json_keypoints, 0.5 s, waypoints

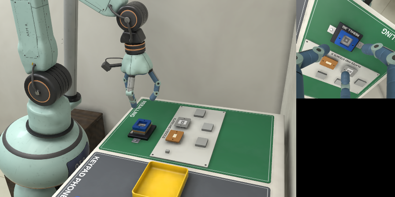R 281 20 130, 1 0 -100, 2 100 0, 64, tips 0 -40 147, 35 20 147, -35 20 147. Camera 622 -768 552, -33 83 -45, 94 34 -5
{"arm": {"points": [279.9, 19.8, 249.9, 280.1, -22.1, 129.9, 282.1, 61.5, 129.9], "thumb": [0.0, -39.5, 146.7], "index": [34.8, 19.6, 146.6], "middle": [-34.9, 19.6, 146.9]}}

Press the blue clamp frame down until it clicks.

{"done": true}
